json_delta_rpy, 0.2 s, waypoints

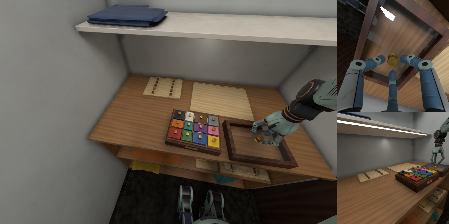R 366 -166 92, 1 0 -100, 100 -1 1, 39, tips 0 -28 147, 24 14 147, -24 14 147. Base. Camera 66 222 560, 62 10 -78, 16 -99 0

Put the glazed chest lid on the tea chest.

{"arm": {"position": {"x": -1.5, "y": -2.8, "z": 0.3}, "rotation": {"roll": -0.1, "pitch": 0.1, "yaw": -0.4}, "thumb": {"thumb_x": 0.0, "thumb_y": -0.2, "thumb_z": 0.0}, "index": {"index_x": -0.5, "index_y": 0.0, "index_z": -0.4}, "middle": {"middle_x": -0.2, "middle_y": 0.1, "middle_z": -0.3}}, "base": {"forward": -0.1, "left": 0.1, "turn_left": 0.0}}
